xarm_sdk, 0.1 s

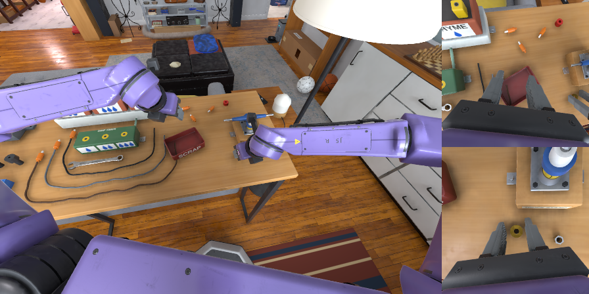R 479 13 18, 40 24 -89, 51 -86 -1, 38. L 499 253 144, 50 0 -86, 0 -100 0, 45. Base. Head 10 54. Camera 142 43 515, 57 8 -82, 17 -99 2
right.set_servo_cartesian([478.7, 12.6, 17.9, -179.6, -27.7, 30.7])
right.set_gripper_position(340)
left.set_servo_cartesian([499.0, 253.1, 143.5, -179.9, -30.2, 0.1])
left.set_gripper_position(408)
base.move(0.0, 0.0, 0.0)
head.move(9.5, 53.9)

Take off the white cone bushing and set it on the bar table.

right.set_servo_cartesian([480.4, 12.3, 49.6, -179.6, -27.8, 30.7])
left.set_servo_cartesian([498.8, 253.0, 143.5, -180.0, -30.1, 0.1])
